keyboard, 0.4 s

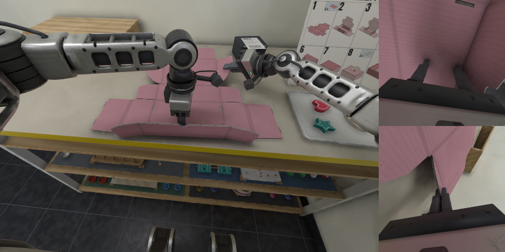R 145 306 548, -64 41 66, -63 -77 -13, 3. L -17 347 316, 0 100 0, -9 0 -100, 60. Base. Head 5 50. Camera 362, 0 76 64, 100 0 0

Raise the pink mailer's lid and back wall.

R> a1 r20 s13 i10 q2 l1 z2
